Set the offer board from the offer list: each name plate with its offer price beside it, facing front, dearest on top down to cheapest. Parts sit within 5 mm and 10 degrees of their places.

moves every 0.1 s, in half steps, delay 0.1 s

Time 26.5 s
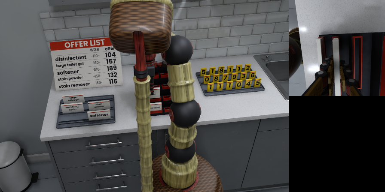C539 R500755567500600499489501599012e526639476

R502518498
R502518498
R502516500
R502508500
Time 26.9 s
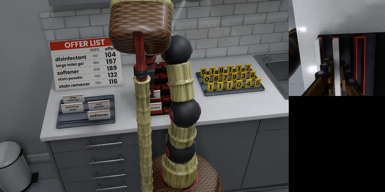C539 R500759567500600500489500599012e525640478

hold
hold
R502500498500500500515
hold
hold
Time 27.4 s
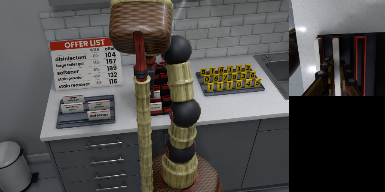C539 R500760567500600500489500599012e525640478

hold
hold
hold
hold
